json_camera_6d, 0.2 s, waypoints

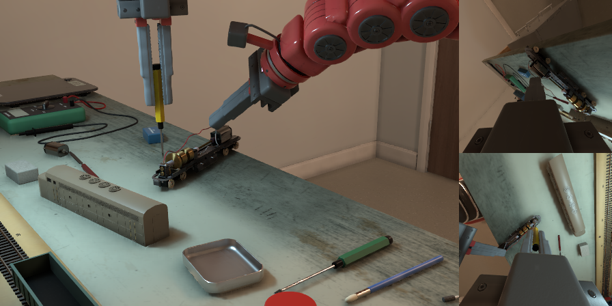R -90 -73 730, 3 94 33, -97 11 -22, 10. L -17 -50 865, -60 45 66, 3 83 -55, 0. Camera 1140, -3 -95 -32
{"right": {"position": [-0.090, -0.073, 0.730], "rotation": [0.243, 0.309, -0.919, -0.970, 0.108, -0.220], "gripper": 0.010}, "left": {"position": [-0.017, -0.050, 0.865], "rotation": [0.797, 0.314, 0.516, 0.028, 0.835, -0.550], "gripper": 0.000}}

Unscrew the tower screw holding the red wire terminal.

{"right": {"position": [-0.090, -0.073, 0.729], "rotation": [0.235, 0.311, -0.921, -0.971, 0.106, -0.213], "gripper": 0.001}, "left": {"position": [-0.016, -0.047, 0.865], "rotation": [0.800, 0.310, 0.514, 0.032, 0.833, -0.552], "gripper": 0.000}}
